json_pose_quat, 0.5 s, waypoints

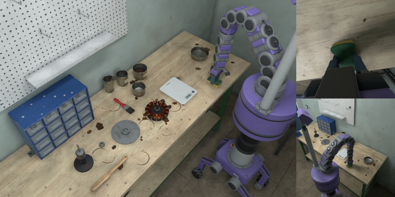R 407 -36 925, 1 1 -100, 9 -100 -1, 46. Base. Camera -310 1262 2323, 49 -44 -75, -67 -74 1
{"arm": {"position": [0.407, -0.036, 0.925], "rotation": [0.004, -0.999, -0.043, -0.003], "gripper": 0.046}, "base": [0.000, 0.000, 0.000]}

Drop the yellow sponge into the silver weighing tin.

{"arm": {"position": [0.397, -0.077, 0.924], "rotation": [0.002, -0.999, -0.047, -0.002], "gripper": 0.043}, "base": [0.000, -0.001, 0.000]}
